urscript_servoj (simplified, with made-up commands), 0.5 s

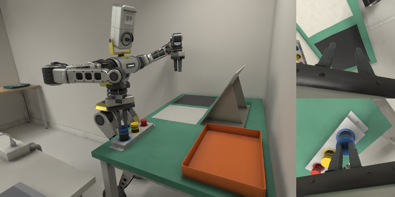R joints 74 96 -77 112 -90 87 -122, 322 -460 88, 0 0 -100, -67 -74 0, 14. L joints 113 39 -89 104 -68 101 -68, 400 140 251, 0 0 -100, -71 71 0, 45. Torso joints 350. Base. Camera 718 -999 366, -43 87 -25, 90 43 -7
right: servoj([1.2896, 1.6788, -1.3369, 1.9587, -1.5640, 1.5137, -2.1226])
right: rq_move(222)
left: servoj([1.9741, 0.6754, -1.5520, 1.8155, -1.1951, 1.7545, -1.1803])
left: rq_move(151)
set_torso([0.350])
set_base([0.000, 0.000, 0.0000])

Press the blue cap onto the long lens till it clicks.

right: servoj([1.2546, 1.6693, -1.3684, 1.9418, -1.5831, 1.4526, -2.1295])
left: servoj([1.9732, 0.6640, -1.5539, 1.8033, -1.1958, 1.7564, -1.1817])
